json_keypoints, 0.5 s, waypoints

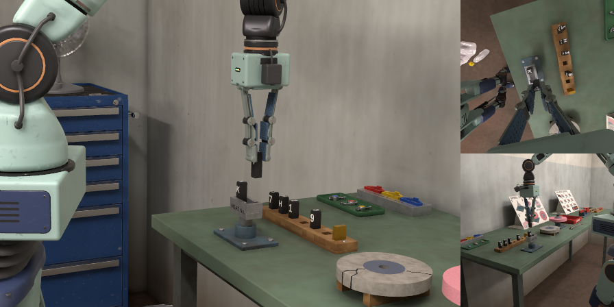R 401 325 1029, 1 -1 -100, 91 41 0, 15. Base. Camera 257 -1061 1287, 6 98 -19, 100 -6 3
{"arm": {"points": [399.9, 326.3, 1148.9, 384.8, 318.0, 1028.8, 416.6, 332.6, 1028.9]}, "base": [0.0, 0.0, 0.000]}

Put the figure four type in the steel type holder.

{"arm": {"points": [383.0, 332.5, 1110.4, 373.9, 327.4, 990.4, 392.0, 335.9, 990.3]}}
